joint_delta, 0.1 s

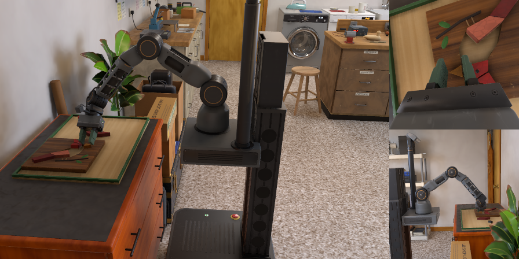R joints 1 49 92 -117 -56 -131, 573 130 63, 7 74 -67, 100 -9 0, 32. Torso joints 444. Base. Camera 47 1514 755, 5 -91 -41, -100 -7 1

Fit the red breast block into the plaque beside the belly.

R510463526502532544517 B500500500
